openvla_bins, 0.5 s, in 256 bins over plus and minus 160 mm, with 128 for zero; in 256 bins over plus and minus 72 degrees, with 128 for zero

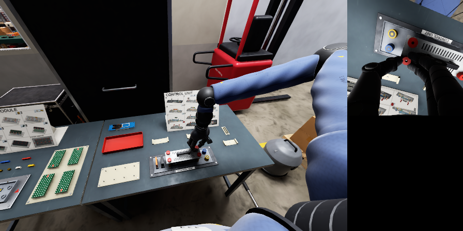R 147 191 786, 1 73 69, -91 30 -31, 10, tips 0 -17 176, 15 15 177, -15 16 178. Base. Head -12 43. Camera 781, 0 -73 -68

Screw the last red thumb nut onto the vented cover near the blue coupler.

128 130 126 128 195 191 0 128 128 128 128 128 128 128 128 128 128 128 128 128 128
